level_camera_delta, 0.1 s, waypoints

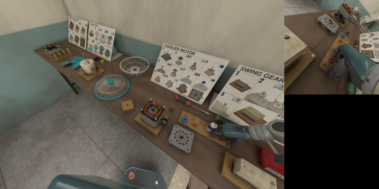R 421 562 163, -1 100 0, -90 -1 44, 17, tips 17 24 106, 17 69 107, 6 44 75, -10 40 66, -22 39 60. Base. Camera 566, 0 76 65, 100 0 0

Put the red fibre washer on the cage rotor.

R500503499500500500499t500500501i500500500m500500500r500500500l500500500 B500500500
